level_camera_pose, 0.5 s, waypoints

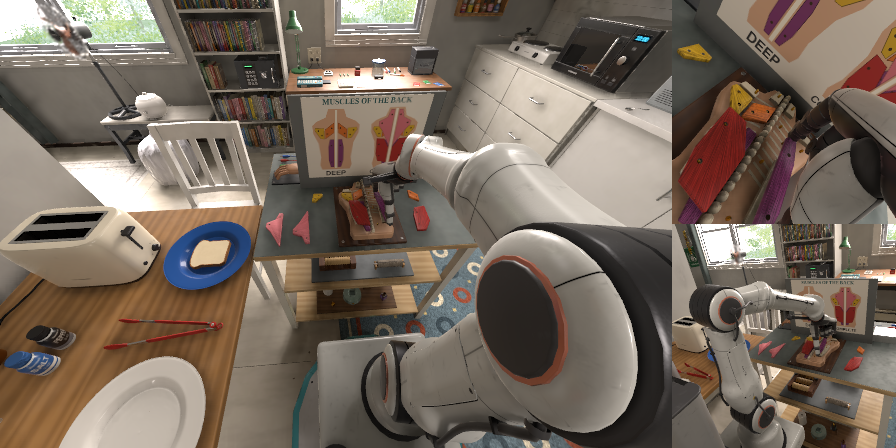R 156 522 555, 7 100 1, -17 0 99, 93, tips 21 -11 176, 21 144 177, 9 63 91, -15 59 82, -31 59 74. Base. Camera 1392, 0 75 66, 100 0 0
R539630389507600501483500599093t500500500i500500500m500500500r500500500l500500500 B500500500

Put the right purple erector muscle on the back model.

R533634385507600500492501600078t500509502i500491502l501500500
